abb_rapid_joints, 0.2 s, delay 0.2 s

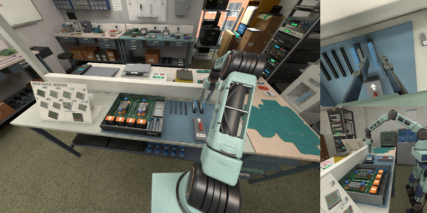R joints 24 51 4 68 -4 61 -11, 609 -229 117, 0 -1 -100, -15 -99 1, 31. Torso joints 442. Base. Head -1 47. Camera 0 134 698, 68 -1 -73, -2 -100 0
MoveAbsJ [23.7,50.9,4.2,68.2,-4.1,61.1,-10.8], vmax, fine, tool0;
g_MoveTo 30.9;
Set_torso [441.5];
Set_base [0.0,0.0,0.0];
Set_head [-1.0,47.0];

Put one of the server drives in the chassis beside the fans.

MoveAbsJ [23.6,52.9,4.0,69.2,-4.2,58.1,-10.7], vmax, fine, tool0;
